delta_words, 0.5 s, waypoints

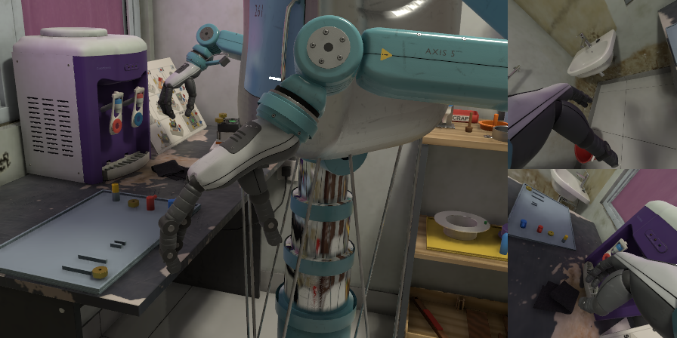R -201 281 1369, 0 100 0, -87 0 -49, 31, tips 15 24 124, 24 70 126, 7 70 125. L -27 241 483, 0 100 0, 90 0 43, 96, tips 15 12 123, 21 -106 124, 4 -106 125. Base. Camera 1163, 1 31 95, 100 -2 0

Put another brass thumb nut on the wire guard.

R left 30 down 18 near 80 ccw 38 open 1t500500500i500500499m500500500 L right 0 B500500500
